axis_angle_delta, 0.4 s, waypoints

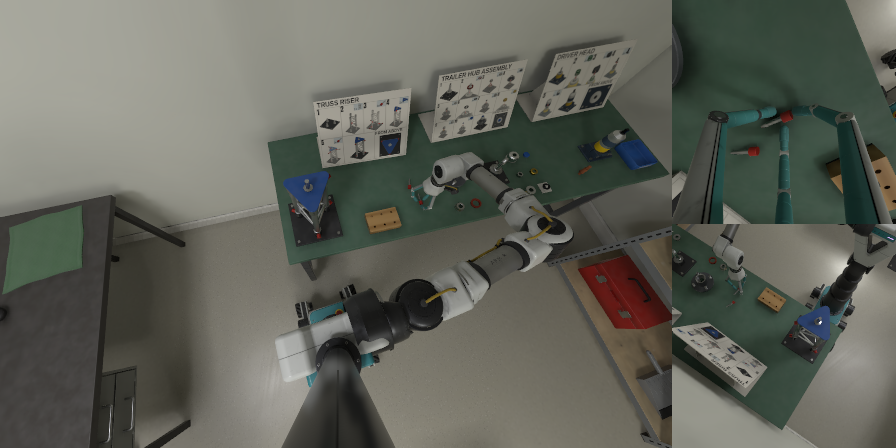R 423 -554 813, 6 -1 -100, -33 94 -3, 28, tips 0 -21 200, 18 10 200, -17 10 199. Base. Camera 53 -30 1866, 34 -11 -93, -31 -95 -1

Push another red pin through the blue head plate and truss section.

position: 0.0 0.0 0.0; gripper: 1.3; thumb: 0.0 1.1 0.0; index: -0.1 -0.1 -0.1; middle: 1.0 -0.6 0.0
base: 0.0 0.0 0.0
